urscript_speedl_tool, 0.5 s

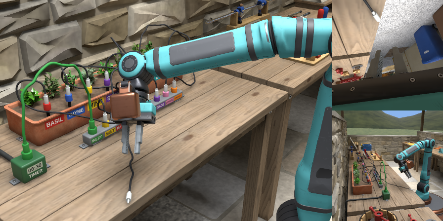R -86 588 913, -4 73 -68, 97 -12 -19, 22. Camera 1527, 0 46 89, 100 -1 0

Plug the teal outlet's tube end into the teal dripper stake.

speedl(in_tool([0.043, -0.017, 0.092, -0.07, -0.05, -0.32]), a=5)
rq_move(204)
